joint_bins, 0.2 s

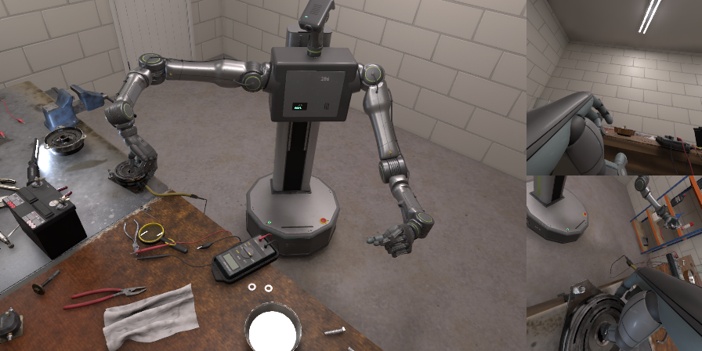R joints -4 96 86 118 -71 -95, 479 -719 913, 23 -32 -92, 21 94 -27, 26, tips 19 28 148, 20 90 150, 8 54 75, -12 51 66, -26 50 61. L joints 44 15 56 117 -51 -49, 837 99 908, 17 -95 -25, -68 7 -73, 38, tips 18 -17 138, 17 -95 139, 8 -52 88, -12 -48 78, -26 -47 71. Torso joints 602. Camera 1544 -342 1843, -74 7 -66, 6 100 4

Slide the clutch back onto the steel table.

131 124 109 128 116 112 22 128 128 128 128 128 128 128 128 128 128 128 128 128 128 128 128 128 128 128 128 128 85 128 128 128 128 128 128 128 128 128 128 128 128 128 128 128 128
